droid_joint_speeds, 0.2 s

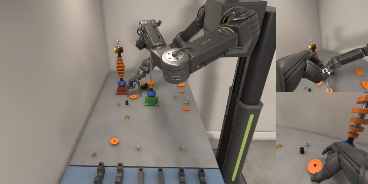R joints 28 41 -58 84 48 -23 49, 529 -136 40, 0 57 -82, 100 0 0, 44, tips 12 0 105, 13 77 106, 6 36 62, -8 34 55, -18 33 50. L joints 69 33 -69 115 78 -56 47, 427 -60 345, -37 -44 -82, -76 65 -1, 5, tips 14 -25 104, 14 -47 105, 5 -38 53, -8 -35 47, -18 -35 43. Torso joints 840. Base. Camera 412 975 663, 7 -87 -49, -100 -5 -4

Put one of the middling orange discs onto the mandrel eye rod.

[-0.02, -0.19, -0.05, -0.26, -0.04, 0.13, -0.07, 0.50, 0.000, 0.006, 0.000, 0.000, -0.007, 0.000, 0.000, 0.000, 0.000, 0.000, 0.000, 0.000, 0.000, 0.000, 0.000, -0.03, -0.06, -0.04, 0.03, -0.12, 0.02, 0.10, 1.00, 0.000, 0.000, 0.000, 0.000, 0.000, 0.000, 0.000, 0.000, 0.000, 0.000, 0.000, 0.000, 0.000, 0.000, 0.000, 0.000, 0.000, 0.000, 0.00]
